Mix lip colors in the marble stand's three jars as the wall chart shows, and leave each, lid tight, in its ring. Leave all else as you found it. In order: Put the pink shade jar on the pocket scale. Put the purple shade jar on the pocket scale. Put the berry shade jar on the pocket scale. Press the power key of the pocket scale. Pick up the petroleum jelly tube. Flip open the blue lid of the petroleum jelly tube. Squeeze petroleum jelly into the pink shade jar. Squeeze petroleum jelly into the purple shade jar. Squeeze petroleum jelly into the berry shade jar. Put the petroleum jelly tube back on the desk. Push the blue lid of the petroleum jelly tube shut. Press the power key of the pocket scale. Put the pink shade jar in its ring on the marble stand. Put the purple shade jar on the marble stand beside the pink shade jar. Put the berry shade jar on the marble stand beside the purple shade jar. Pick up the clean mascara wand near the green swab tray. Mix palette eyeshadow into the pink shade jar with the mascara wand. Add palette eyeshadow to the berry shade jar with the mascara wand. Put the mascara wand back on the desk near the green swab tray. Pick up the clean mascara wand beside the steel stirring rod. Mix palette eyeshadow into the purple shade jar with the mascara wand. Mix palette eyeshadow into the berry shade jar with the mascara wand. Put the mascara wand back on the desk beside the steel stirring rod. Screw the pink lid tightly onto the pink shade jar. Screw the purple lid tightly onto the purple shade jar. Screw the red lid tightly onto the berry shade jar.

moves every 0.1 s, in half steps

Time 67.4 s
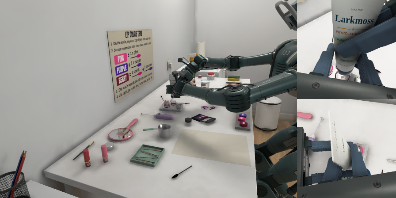C519 R528581540424564492490500599016e633560583 L532588542493533594599510504040e577564428

hold
hold
hold
hold
hold
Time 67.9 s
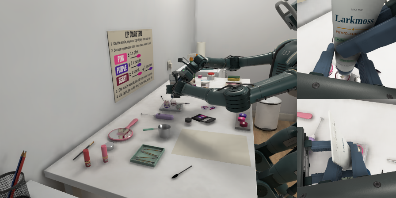C519 R528581540424564492490500599016e633560583 L532588542493533594599510504040e577564428

hold
hold
hold
hold
hold
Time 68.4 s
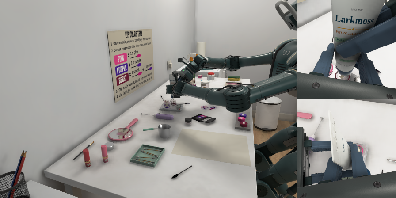C519 R528581540424564492490500599016e633560583 L532588542493533594599510504040e577564428

hold
hold
R500500500
hold
hold
